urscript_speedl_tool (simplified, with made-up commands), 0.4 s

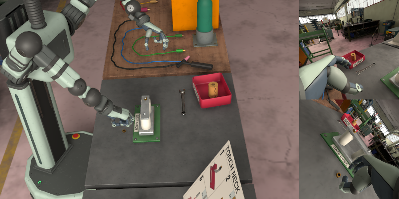R -205 1210 1269, 0 100 0, 100 0 7, 14, tips 14 21 91, 14 58 92, 5 37 62, -9 34 55. L -61 1058 1582, -4 77 -64, -100 -1 6, 60, tips 13 -3 104, 20 -75 106, 5 -76 106, -9 -34 55. Base. Camera 1247, -5 65 76, 100 8 0

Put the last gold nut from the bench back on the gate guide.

right: speedl(in_tool([0.005, 0.001, 0.034, 0.00, 0.00, 0.04]), a=5)
right: rq_move(211)
right: set_thumb([0.000, 0.000, 0.000])
right: set_index([0.000, 0.000, 0.000])
right: set_middle([0.000, 0.000, 0.000])
right: set_ring([0.000, 0.000, 0.000])
left: speedl(in_tool([0.000, 0.000, 0.000, 0.00, 0.00, 0.00]), a=5)
left: rq_move(66)
left: set_thumb([0.000, 0.000, 0.000])
left: set_index([0.000, 0.000, 0.000])
left: set_middle([0.000, 0.000, 0.000])
left: set_ring([0.000, 0.000, 0.000])
set_base([0.000, 0.000, 0.000])
